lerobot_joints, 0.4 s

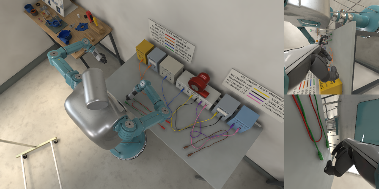R joints 60 16 -81 91 107 -75 -134, 288 68 43, -6 64 -76, -100 -9 0, 13, tips 17 27 107, 17 67 108, 6 44 74. L joints 59 94 -75 93 148 -66 -153, 381 432 139, 58 -28 -77, 43 90 0, 13, tips 17 -27 107, 17 -67 108, 7 -44 74. Torso joints 353. Base. Camera 26 -528 1358, 23 35 -91, 68 -72 -11
{"right_j1.pos": 59.8, "right_j2.pos": 15.7, "right_j3.pos": -81.0, "right_j4.pos": 91.4, "right_j5.pos": 106.9, "right_j6.pos": -75.0, "right_j7.pos": -133.7, "right_grip.pos": 13, "right_thumb_x.pos": 17.4, "right_thumb_y.pos": 27.3, "right_thumb_z.pos": 106.6, "right_index_x.pos": 17.4, "right_index_y.pos": 66.6, "right_index_z.pos": 108.0, "right_middle_x.pos": 6.4, "right_middle_y.pos": 43.8, "right_middle_z.pos": 74.0, "left_j1.pos": 59.4, "left_j2.pos": 94.1, "left_j3.pos": -74.6, "left_j4.pos": 93.3, "left_j5.pos": 148.2, "left_j6.pos": -66.5, "left_j7.pos": -152.7, "left_grip.pos": 14, "left_thumb_x.pos": 17.1, "left_thumb_y.pos": -26.8, "left_thumb_z.pos": 106.9, "left_index_x.pos": 17.3, "left_index_y.pos": -66.7, "left_index_z.pos": 107.6, "left_middle_x.pos": 6.6, "left_middle_y.pos": -43.9, "left_middle_z.pos": 74.1, "t1.pos": 352.6, "forward.pos": 0.0, "left.pos": 0.0, "turn_left.pos": 0.0}

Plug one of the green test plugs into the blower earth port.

{"right_j1.pos": 56.9, "right_j2.pos": 14.6, "right_j3.pos": -82.1, "right_j4.pos": 86.4, "right_j5.pos": 105.4, "right_j6.pos": -75.0, "right_j7.pos": -138.5, "right_grip.pos": 14, "right_thumb_x.pos": 17.9, "right_thumb_y.pos": 26.8, "right_thumb_z.pos": 107.5, "right_index_x.pos": 17.4, "right_index_y.pos": 66.6, "right_index_z.pos": 108.0, "right_middle_x.pos": 6.4, "right_middle_y.pos": 43.8, "right_middle_z.pos": 74.1, "left_j1.pos": 59.4, "left_j2.pos": 94.1, "left_j3.pos": -74.6, "left_j4.pos": 93.4, "left_j5.pos": 148.2, "left_j6.pos": -66.5, "left_j7.pos": -152.7, "left_grip.pos": 14, "left_thumb_x.pos": 17.0, "left_thumb_y.pos": -26.7, "left_thumb_z.pos": 106.9, "left_index_x.pos": 17.4, "left_index_y.pos": -67.0, "left_index_z.pos": 107.7, "left_middle_x.pos": 6.6, "left_middle_y.pos": -43.9, "left_middle_z.pos": 74.2, "t1.pos": 352.5, "forward.pos": 0.0, "left.pos": -0.1, "turn_left.pos": 0.0}
